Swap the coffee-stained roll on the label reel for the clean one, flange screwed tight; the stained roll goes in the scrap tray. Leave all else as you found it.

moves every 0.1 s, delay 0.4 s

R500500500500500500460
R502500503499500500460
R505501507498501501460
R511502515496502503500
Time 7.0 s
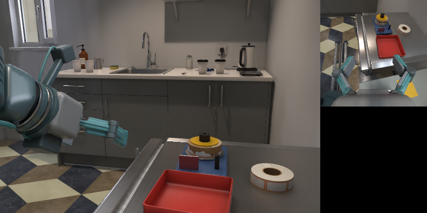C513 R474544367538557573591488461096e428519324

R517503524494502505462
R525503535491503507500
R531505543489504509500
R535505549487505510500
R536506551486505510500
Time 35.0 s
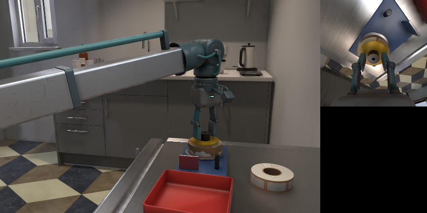C513 R532569449500600500408500460042e511516435

R500500500500570500500
R500501500500571500500
R500501500500571500500
R500501500500571500500
R500500500500570500500
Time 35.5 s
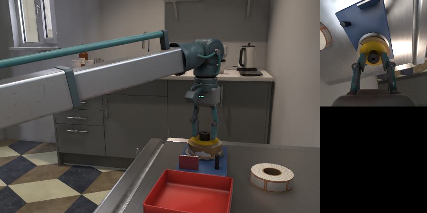C513 R532569449500600500419500559042e511516435

R500500500500570500500
R500500500500570500500
R500500500501570500500
R500500500501570500500
R500500499500570500500
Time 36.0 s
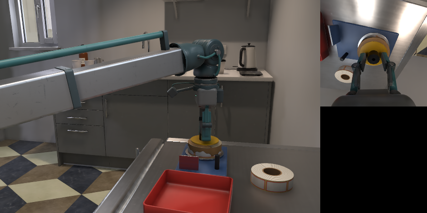C513 R532569449500600500510500599042e511516436

R500500499500571501500
R500500500500571500500
R500501500500571500500
R500501500500570500500
R500501500500568500500
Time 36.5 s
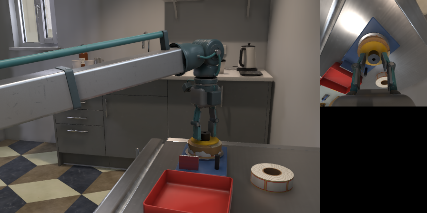C513 R532569449500600500591500541042e511516435

R500500500500551500500
R500500500500529500500
hold
hold
hold
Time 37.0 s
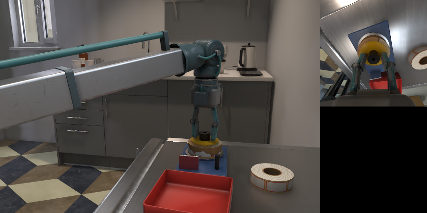C513 R532569449500600500582500443042e511516435

hold
R500500500500500500460
R500500500500500500460
R500500500500500500460
hold
R500500500500500500467
hold
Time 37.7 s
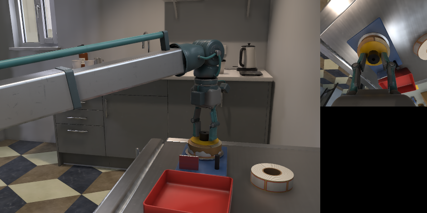C513 R532569449500600500572500430042e511516435

hold
hold
R500500500500491500500
R500499500500470500500
R500499500500449500500
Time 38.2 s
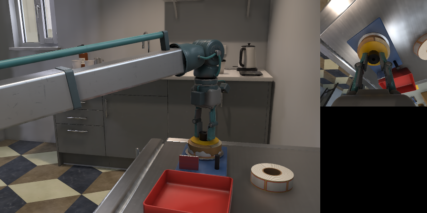C513 R532569449500600500572500430031e511516435

R500499500500436500500
R500499500500431500500
R499499500500430500500
R499499500500430500500
R499499500500430500500
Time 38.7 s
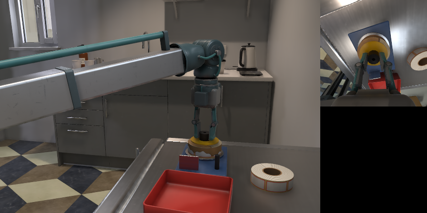C513 R532569449500600500593500462031e511516435

R499499500500429500500
R499499500500429500500
R499498500500429500500
R499498500500430500500
R499498500501430500500
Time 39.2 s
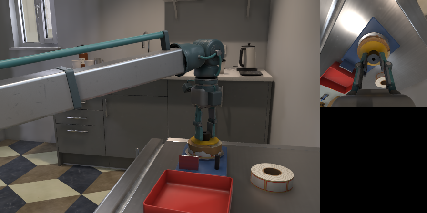C513 R532569449500600500580500560031e511516435

R499498500501430500500
R499498500501430500500
R499498500501429500500
R499498499501429500500
R499498499500429500500
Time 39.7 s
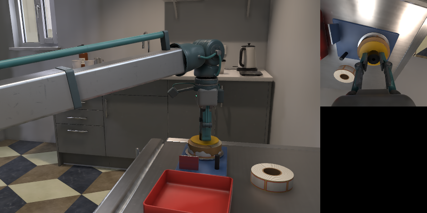C513 R532569449500600500488500599031e511516436

R499498499500430500500
R499497499500430500500
R499497499500430500500
R499497499500430500500
R499497499500430500500
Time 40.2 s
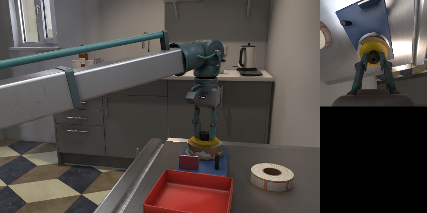C513 R532569449500600500408501539031e511516436

R500497499500430500500
R500497499500429500500
R500497499500429500500
R500497499500429500500
R500497500500430500500
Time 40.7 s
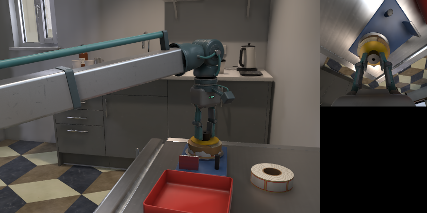C513 R532569449500600500420500440031e511516435

R500496500500439500500
R500497500500460500500
hold
R500497500500494500500
hold
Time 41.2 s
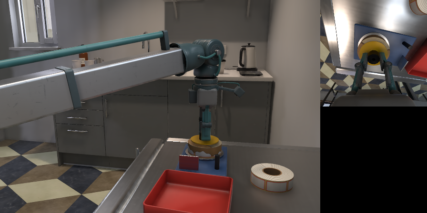C513 R532569449500600500511500401031e511516435

hold
R500499500
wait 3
R500500500
hold
hold
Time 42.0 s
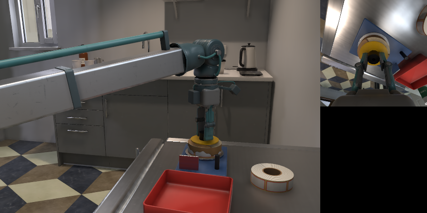C513 R532569449500600500536500407031e511516435

hold
hold
R500500500500500500511
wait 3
R500499500500509500500
R500498500500529500500
R500497500500548500500
R500498500500559500500
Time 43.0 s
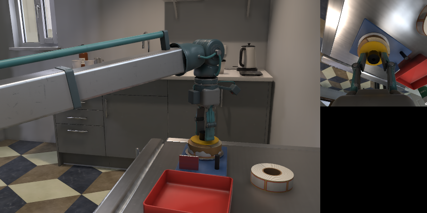C513 R532569449500600500536500407042e511516435

R500500500500562500500
R500501500500563500500
R500501500500563500500
R500500500500563501500
R500500500500563501500
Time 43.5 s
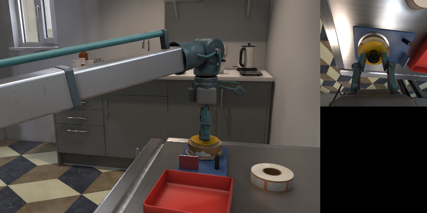C513 R532568449500600500482500402042e511515435

R500501500500564501500
R500501500500564500500
R500501500499564500500
R500500500499563500500
R500500500500563500500
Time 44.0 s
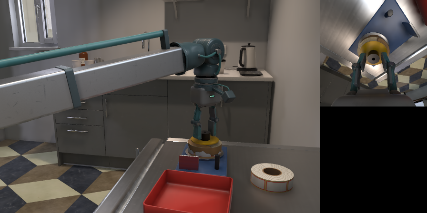C513 R532568449500600500410500456042e511515435

R500500500500554500500
R500500500500534500500
hold
R500500500500504500500
hold
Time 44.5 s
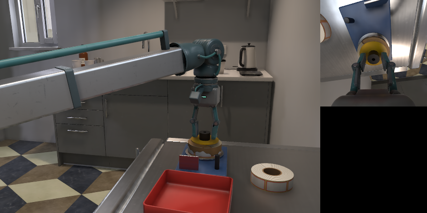C513 R532569449500600500412500547042e511516435

hold
R500500500500500500460
R500500500500500500460
R500500500500500500460
hold
hold
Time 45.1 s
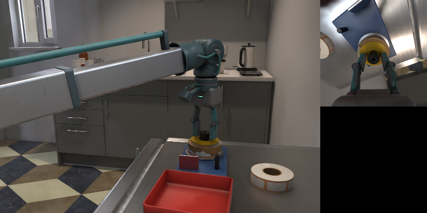C513 R532569449500600500423500564042e511516435

hold
R500500500500498500500
R500500500500481500500
R500500500500461500500
R500500500500445500500
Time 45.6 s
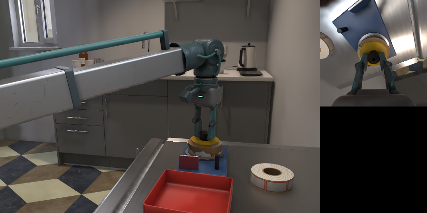C513 R532569449500600500423500564031e511516435

R500500500500439500500
R499500500500437500500
R499499500500437500500
R499499500500436500500
R499499500500436500500
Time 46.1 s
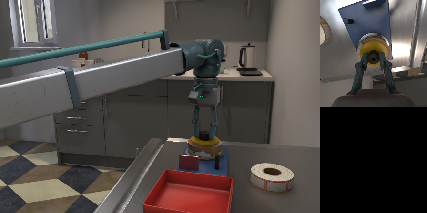C513 R532569449500600500406500533030e511516435

R499499500500436500500
R499499500500437500500
R499499500500437500500
R499498500500437500500
R499498500500436500500
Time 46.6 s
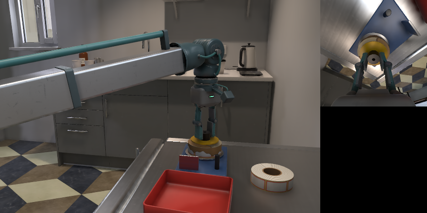C513 R532569449500600500418500443030e511516435

R499499500500439500500
R499500500500455500500
hold
hold
hold
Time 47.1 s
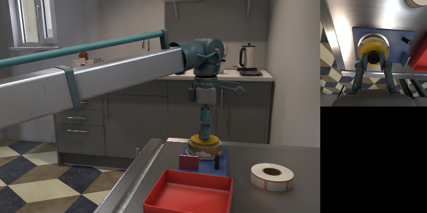C513 R532568449500600500497500400030e511515435

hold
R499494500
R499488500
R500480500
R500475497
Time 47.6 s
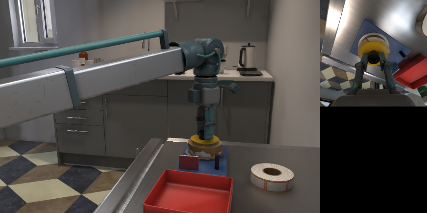C513 R532568449501600500536500407030e511515435

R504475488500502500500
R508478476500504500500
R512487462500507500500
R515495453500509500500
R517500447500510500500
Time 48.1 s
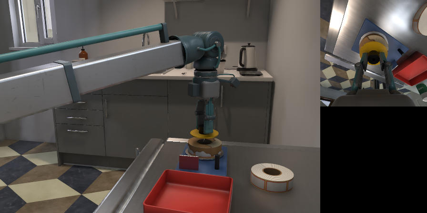C513 R532563449500600500536500407031e511510435

R518501446500510500500
R518502446500510500500
R517502446500510500500
R517502445500510500500
R517502445499510500500
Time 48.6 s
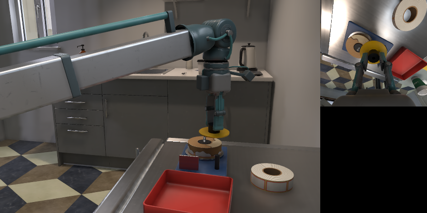C513 R537557433500600500526500404030e515506421

R517502445499510500500
R517503446499510500500
R517506447500510500500
R516512451500509500500
R512525463500507500500
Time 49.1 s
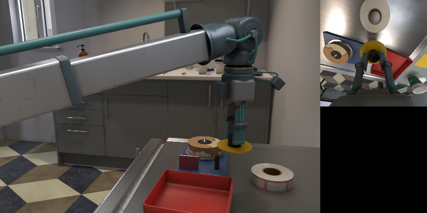C513 R544558410500600500512500401030e522506400

R507538477
R503547490500502500500
R501548497
R500541499
R500531500
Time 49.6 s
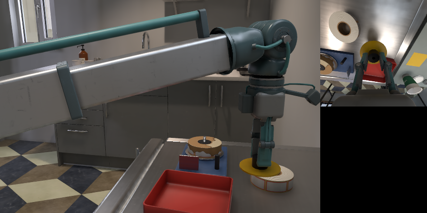C513 R551562388500600500498500400030e528510381

R500521500
R500513500500500500522
R500507500
hold
hold
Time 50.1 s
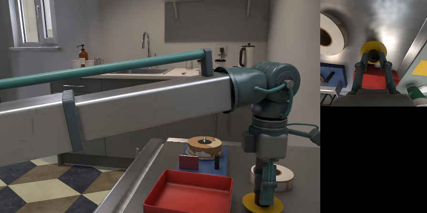C513 R552581385500600500496500400030e528527378

hold
hold
hold
hold
R500495500
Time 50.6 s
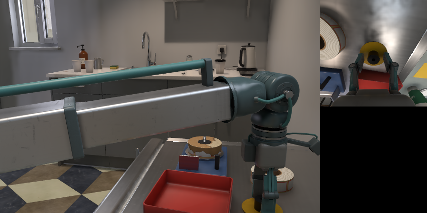C513 R552584385500600500496500400052e529530378

R500487500
R500474500500500499500
R500461501500499497500
R499449505501496492500
R495444511502494487540
R488456527503493484540
R480474544503492483540
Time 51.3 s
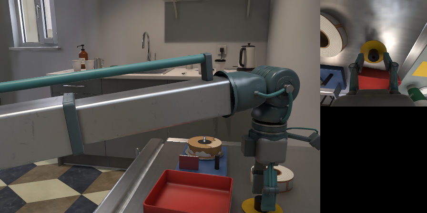C513 R552580385500600500496500400052e528526378

R475490557503492483540
R473497561503492483500
R472499561503493483500
R472499561503493484500
R472499562503493484500
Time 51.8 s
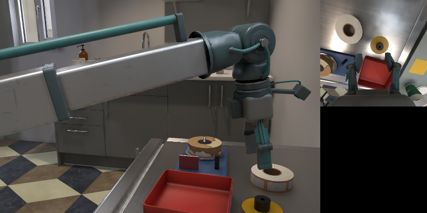C513 R549561393517598504504503400066e516510383

R472499562503492484500
R472500562503492484500
R472501560503492483500
R476507551503492482500
R482514539504491481500
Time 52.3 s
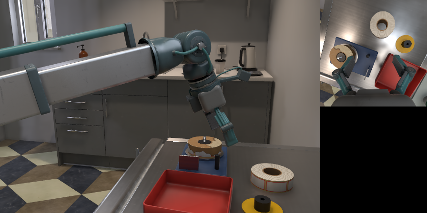C513 R537560420540591511516504401096e493513402

R490520523504492481500
R496523511503492483500
R499518504503494487500
R500513501502496492500
R500507500501498496500
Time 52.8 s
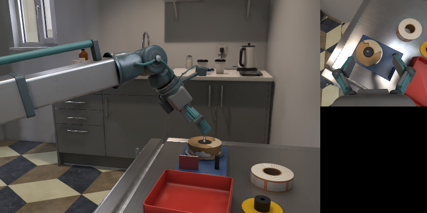C513 R526562443560577520529503404096e472522417

hold
hold
hold
R501505500
R503512501
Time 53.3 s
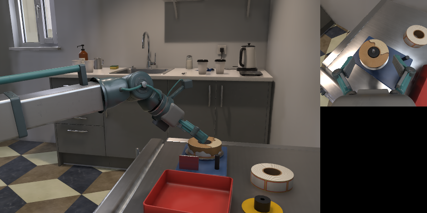C513 R525569446571565528537500407096e465535415

R505521502
R507526502
R508523503
R508516503
R506508502
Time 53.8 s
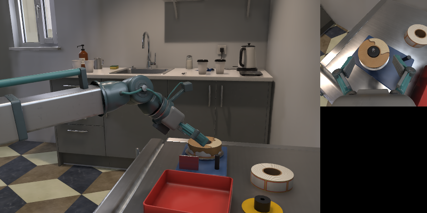C513 R525572446571564529537500407096e465536415

R503504501
hold
R500500500500500500460
R500500500500500500460
R500500500500500500460
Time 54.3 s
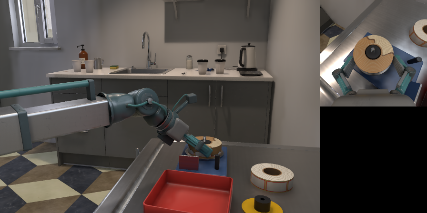C513 R528579447571564529537500407096e468543417

R500500500500500500460
R500500500500500500490
R500500500500500500490
R500500500500500500490
hold
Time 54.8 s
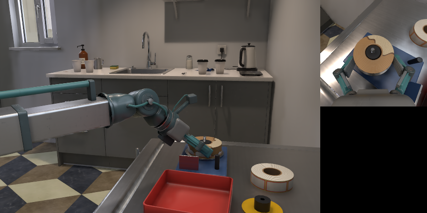C513 R529579447571564529537500407094e468543417

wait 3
R500497500
R500492500
R500482500
R500474500
R500468500
R500465500
R499464499
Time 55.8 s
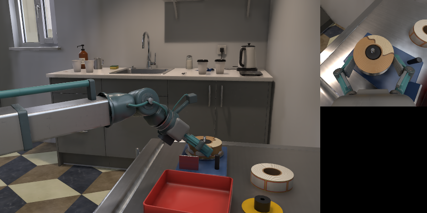C513 R529579447571565529537500407094e468543417

R498465495500502499500
R495471482500506499500
R491479468500511499500
R487491454500516500500
R484499447500519500500
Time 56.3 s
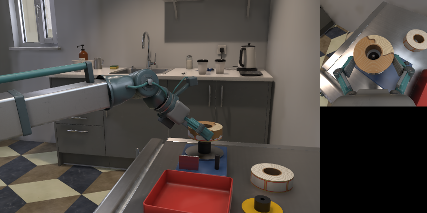C513 R529566447571565529537500407094e468531417

R483504443500520500500
R483505442500520500500
R483506441500520500500
R483506442500520500500
R482506443500521500500
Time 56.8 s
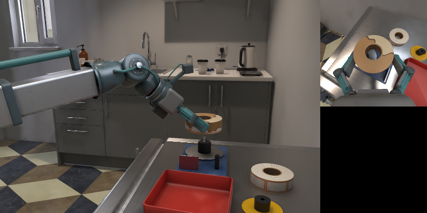C513 R525558434575564516521500402094e462525410

R483507444499520500500
R484511446499519500500
R486516452499517500500
R490523468500512500500
R494527483
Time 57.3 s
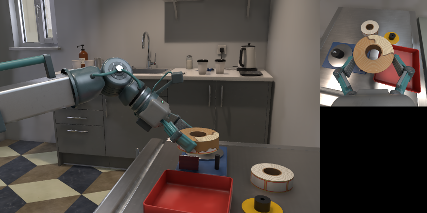C513 R517561409576564494492501400094e453528398

R498524494
R499517498
R500509500
hold
hold
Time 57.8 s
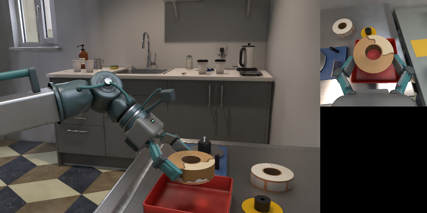C513 R512568391573564477470500405094e449534391

hold
R500504499500499500500
R501508498500498500500
R501517498
R501523499
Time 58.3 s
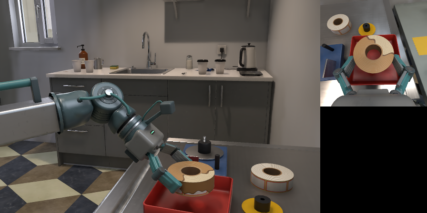C513 R512573390573564477470500405094e449538390

R500525500
R500522500
R499517500
R500512500500499500510
hold
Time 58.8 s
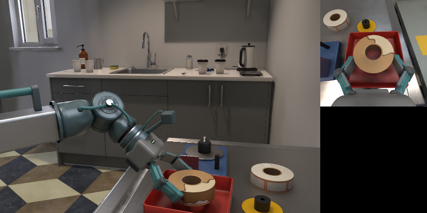C513 R512579390573564478472500404094e449542389

hold
hold
hold
hold
hold
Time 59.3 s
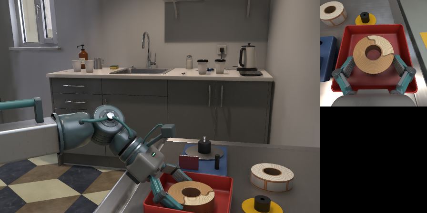C513 R512585390574564479472500404096e449548389

R497496501
R495489501
R493476502
R494463502
R497449503500501500500
R504444505500502500500
R521456513500507500500
R540475521500511500500
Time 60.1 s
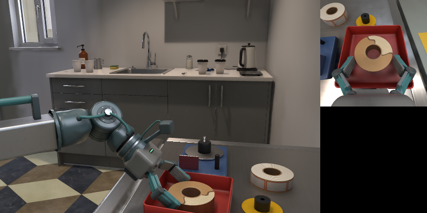C513 R511582390574564479473500404096e448546389

R554491528499514500500
R559499530499515500500
R558502530500516499500
R558503530500516499500
R559503530500516499500
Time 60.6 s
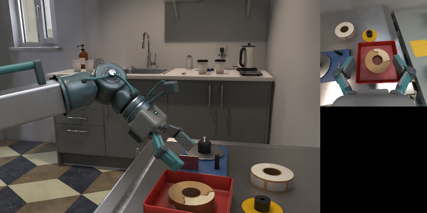C513 R516563394572565475466500406096e454529395

R559503531500516500500
R558505530500515500500
R554510529500514500500
R540522521500511500500
R524533512
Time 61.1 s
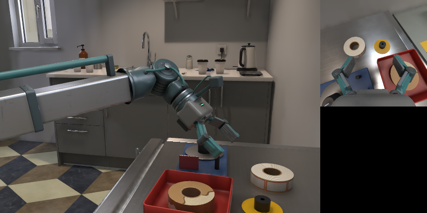C513 R541563407564564458445500416096e484529417

R510533505500503500500
R503525501
R501513500
R500505500
hold
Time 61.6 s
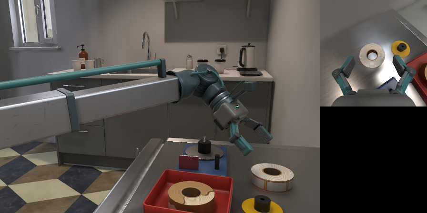C513 R561569418555564447430500428096e509534435

hold
R500506499
R501513498
R503522497
R505526496
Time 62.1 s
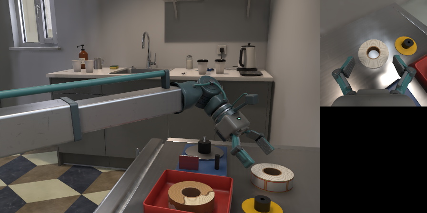C513 R562576418555564446430500429096e510540435

R507523494
R507515494
R505508495
hold
hold
